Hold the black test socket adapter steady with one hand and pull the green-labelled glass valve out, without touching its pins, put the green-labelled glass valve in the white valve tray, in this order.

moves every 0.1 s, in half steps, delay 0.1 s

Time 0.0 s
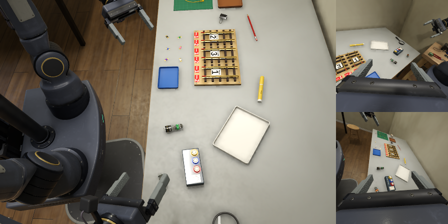C561 R474649288536544582589456485110e395579266 L462653406555543428427482434110e377580417

hold
R497500502501502502500 L501502497502504499500
R497504507502504506500 L506504491502508499500
R495510515504508514500 L514510481505518497500
R492516524507514522500 L523516469508530495500
R489522535508520528500 L531524459511542491500
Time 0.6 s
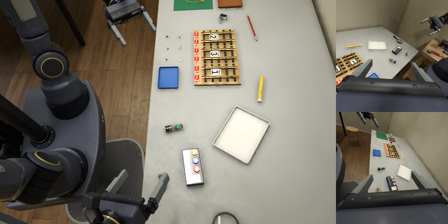C561 R474651290536544582591463480110e395579266 L464655403549544425421485441110e380580419

R486526542510522534500 L535530454512548490500
R486530545509524537500 L535534451512550490500
R486534545508526538500 L537534450514552489500
R487536546506526539500 L535536451514552489500
R488538548503526538500 L534538452515552490500
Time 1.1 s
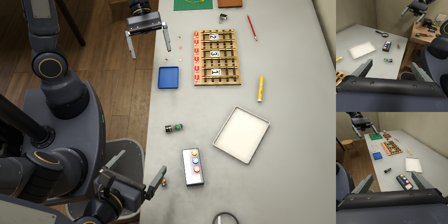C561 R471659301539550577591495458110e391578268 L474663391516550415402498480110e401585427

R487542551500528538500 L534540452515552490500
R487546554498528537460 L532540453514552489500
R486550556495530534460 L530542455514550489500
R487556561492532531460 L530544455514550489460
R490562566488532526500 L531546456515550490460
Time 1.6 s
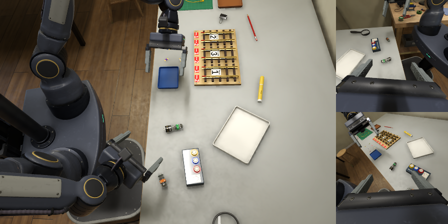C561 R468672316539564567574522436110e390579267 L483674379482561423404507528110e425595427

R493568566483534522460 L532546458515550490460
R495570567481536515461 L531548456514552489460
R498568568480536506500 L530550457514552489464
R499568565479536501500e691540535 L529550460512550490500
R502566563478536495500e692552588 L527550461512548490500
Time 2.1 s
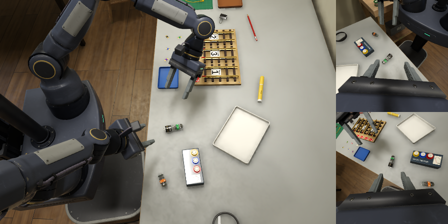C561 R468690333545578543547520414050e417583260 L491687368457573446428509569070e446608415

R503564560477534491500e673562629 L527552461514550489500
R505558552481532489500 L529554460515550490500
R504546540485526488500 L528552463513548491500
R501532528490518492500 L525548465512544490500
R500516514494510494500 L519538474511534491500
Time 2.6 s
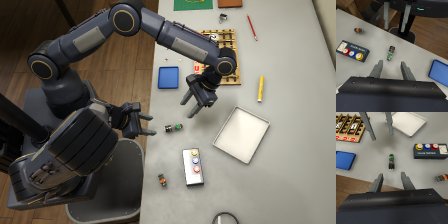C561 R469705347559579515522502402050e456598290 L499701358446581478466503594050e461624396

R499506506 L511526481506524494500
L507516488503514498500
hold
hold
hold
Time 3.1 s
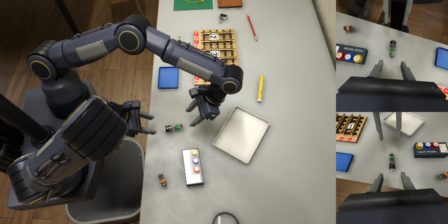C561 R469706348561578512519500402050e458601297 L502706354446584490481500598050e464632386

hold
hold
L497498499
R497498499 L496498500
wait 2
R498498501
hold
R504504502 L492504498
R511514502500502500500 L483510496
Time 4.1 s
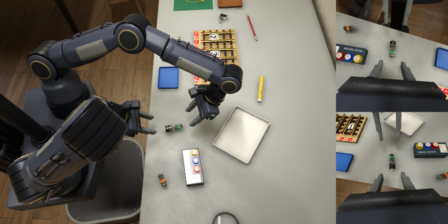C561 R469706348561578512519500402050e458601297 L502706354446584489481500598050e464631386

R524528504 L471524492499502498500
R535540506500502500500 L460538490
R540546507500502500500 L457544492500502500500
R538544507 L462544493500502500500
R528534506 L471536495
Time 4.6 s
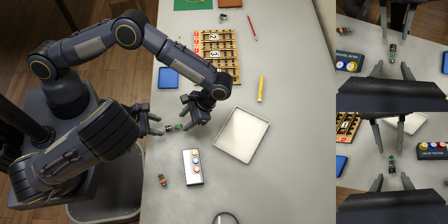C561 R476714349561579511518500402050e464608299 L494714352447584490482500598050e463628387

R518524503 L479526497
R508512502 L487514499
R504506502 L494506499
R501502502
L497500499
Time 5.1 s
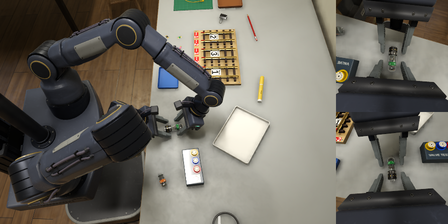C561 R481720350561579511518500402050e468613300 L490720351447584490483501598050e463628387

hold
R497498499500500500460 L497498499502500499460
R497498499500500500460 L498498501502500499460
R498498501500500500460 L498498501500500500460
hold
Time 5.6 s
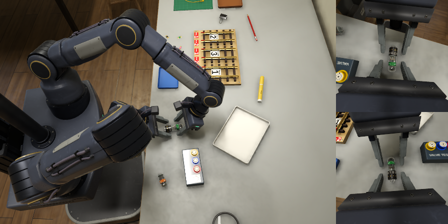C561 R481720350561579511518500402046e468613300 L490720351447584491483500598043e463628387

R498498501500500500462 L497500499500500500464
hold
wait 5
L500498500
L503498501
L507498500
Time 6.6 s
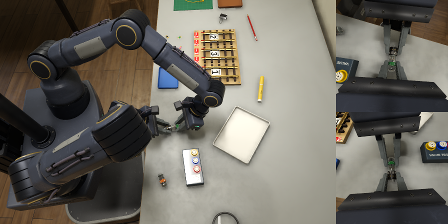C561 R481720350561579511517500402024e468613300 L490720351447584491483500598021e463628387

R497500499 L511498502
L517498504
R493500500500500500500 L522498505
L525498505
L529496508
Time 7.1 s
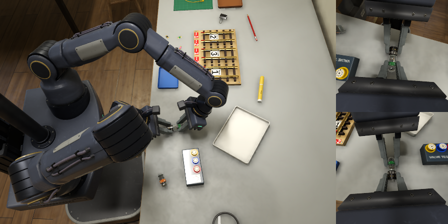C561 R483720350562577511517500401024e468613300 L492720351445583491483500599021e464631386

L537492510
L533484507
L524466504
L515450502
L508450502
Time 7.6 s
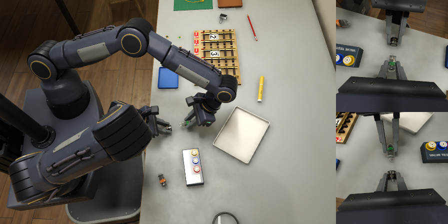C561 R481720350561579511517500402024e468613300 L500715353447584491483500598021e465634385

L501462502
L497480499
hold
hold
hold
R499498498500500500526 L502496499500494500500
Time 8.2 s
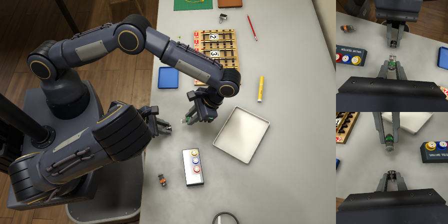C561 R481720350561578511517500402024e468613300 L501709353447584491483500598021e464631385

L506494498500488500500
L516490495500476500500
L525486491500464500500
R498500501 L537482488500454500500
R498498501 L546484487502448499500
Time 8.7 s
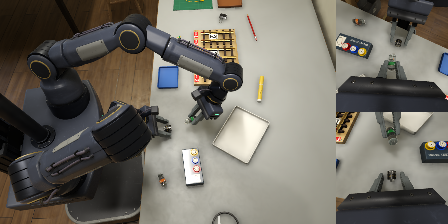C561 R481720350561579511517500402050e468613300 L505707352450584480463500593021e464632386

R496490500 L553486487502446499500
R490476499 L558490487502444499500
R482458495 L560494486499444498500
R474440488 L561494484501444497500
R461430480 L560498486501444497500
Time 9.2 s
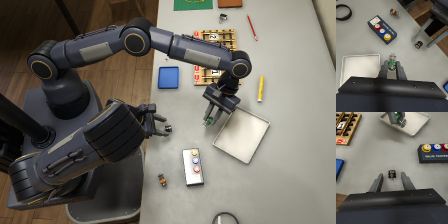C561 R479714349561579511517500401050e465609299 L521704348465584459423499563021e466637388

R449432469 L558500487502446499500
R446440463 L556504488500444500500
R450454463 L553508490501444497500
R463472472 L548510493501444497500
R475482480 L544512495502444499500
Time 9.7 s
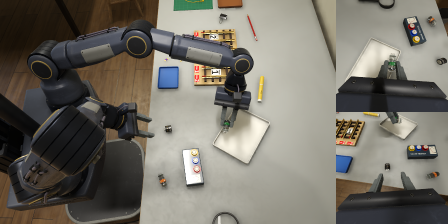C561 R467699341561578511517500402050e451594289 L536705345489585449402499519021e466640389

R489492490 L537514495502446499500
L533518496501444497500
L528520499501444497500
L523522499502448499500
L516532499502466499500
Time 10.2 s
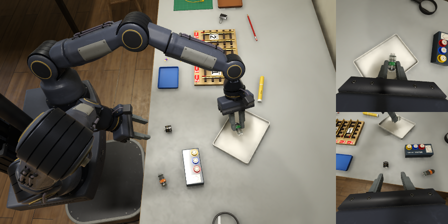C561 R465698339561579511517500402050e448591287 L545710344516585450405499469021e464633390

L509542499502482499500
L503538501
L500526500
L498514501
L498506501
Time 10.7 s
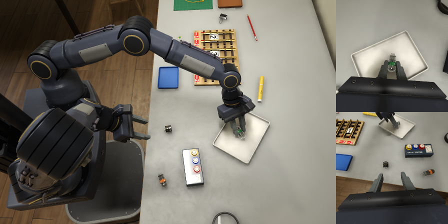C561 R465698339561579511517500402050e448591287 L547719343522586454409500458021e465635388

hold
hold
L497502499500500500524
hold
hold
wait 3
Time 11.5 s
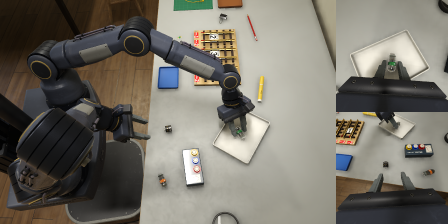C561 R465698339561579511517500402050e448591287 L547720343522586454410500457039e465636388

hold
hold
L497492502
L496482505
L495464510
L490444518
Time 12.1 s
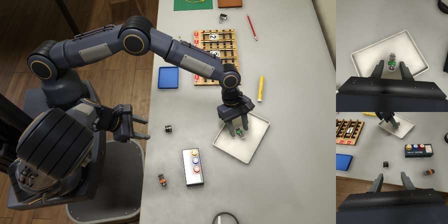C561 R465698339561579511517500402050e448591287 L547719344522586454409500457045e465635388

L483426530
L476416544
L473420551
L475430549
L478448540
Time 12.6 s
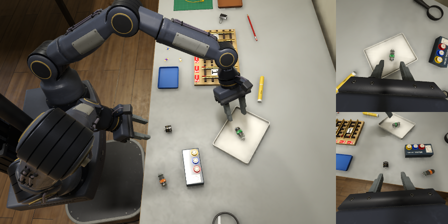C561 R465698339561579511517500402050e448591287 L543700353522586454410500457045e459620394

L483464530
L491482515
L496492505
R497500499
hold
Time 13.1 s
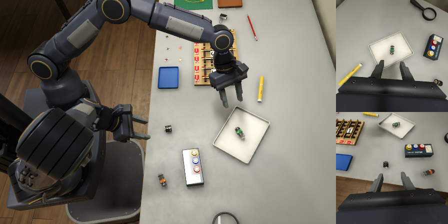C561 R465698339561579511517500402050e448591287 L540692359522586454409500458045e455614399

hold
hold
hold
hold
hold
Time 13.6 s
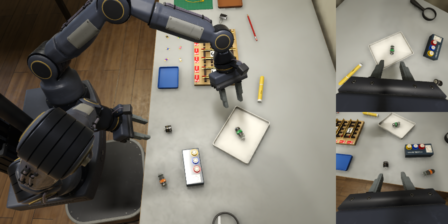C561 R465698339561579511517500402050e448592287 L540692359522586454409500457045e455614399

hold
hold
hold
hold
hold
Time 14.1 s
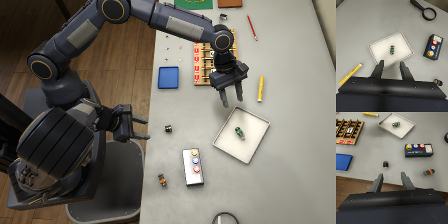C561 R465698339561579511517500402050e448592287 L540692359522586454409500457045e455614399

done
